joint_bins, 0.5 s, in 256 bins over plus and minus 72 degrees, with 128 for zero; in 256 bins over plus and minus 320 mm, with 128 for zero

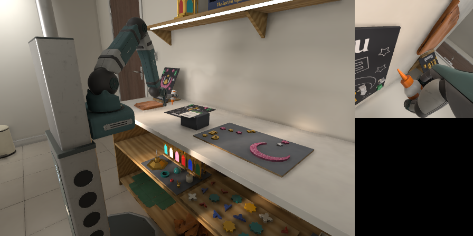R joints -26 42 120 -57 -100, 635 241 105, 98 -18 -12, 14 95 -29, 7, tips 15 34 123, 22 55 125, 4 55 124. Torso joints 615. Base. Camera -206 -765 379, 61 72 -32, 76 -65 -2

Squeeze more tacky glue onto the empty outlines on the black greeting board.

128 134 126 124 126 0 128 128 128 128 128 128 128 128 128 128 128 128 128
